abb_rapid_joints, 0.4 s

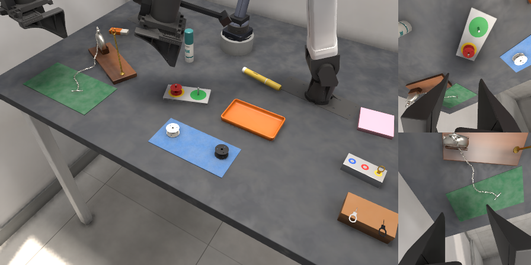R joints 0 25 73 82 89 1, 399 -297 127, 1 2 -100, 3 100 2, 75. L joints 52 16 87 62 89 -1, 284 8 117, 15 -23 -96, 81 59 -1, 54. Camera 753 461 540, -53 -43 -73, -63 78 0
T_ROB_R: MoveAbsJ [-0.3,24.6,73.0,81.9,88.6,1.2], vmax, fine, tool0;
T_ROB_R: g_MoveTo 75.0;
T_ROB_L: MoveAbsJ [52.1,16.0,86.6,61.7,88.7,-1.4], vmax, fine, tool0;
T_ROB_L: g_MoveTo 54.1;

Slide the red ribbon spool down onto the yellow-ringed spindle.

T_ROB_L: MoveAbsJ [52.1,16.0,86.3,62.1,88.7,-1.3], vmax, fine, tool0;
T_ROB_L: g_MoveTo 57.1;
